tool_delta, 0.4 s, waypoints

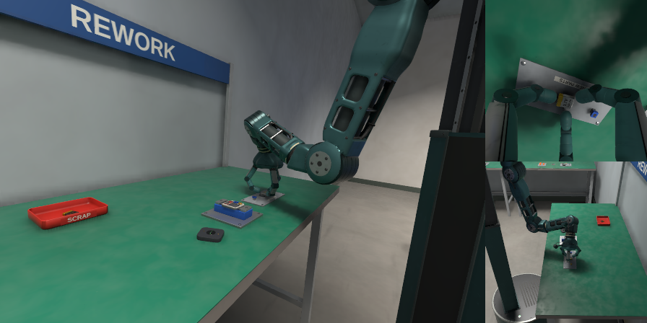R 92 223 757, 0 100 0, -67 0 -74, 34, tips 0 -25 136, 22 12 136, -22 13 136. Base. Camera 1036, 1 15 99, 100 -7 0

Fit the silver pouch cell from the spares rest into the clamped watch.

R500500501500500500491t500505500i496498500m504498500 B500500500
